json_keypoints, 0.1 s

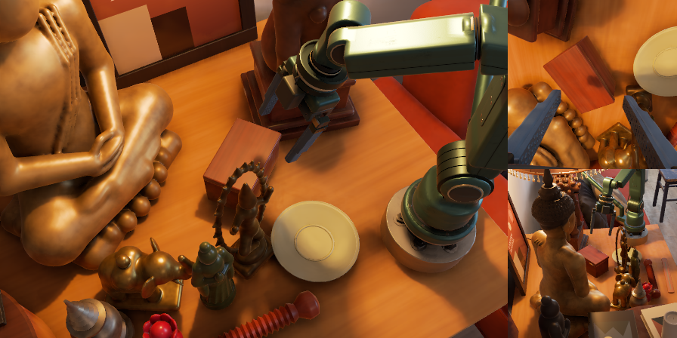R 269 -11 177, 32 3 -95, -69 70 -21, 78. Camera 161 414 775, 18 -50 -85, -95 -30 -2
{"arm": {"points": [230.5, -15.2, 290.5, 302.3, -45.5, 186.9, 235.1, 22.7, 166.6]}}

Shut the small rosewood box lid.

{"done": true}
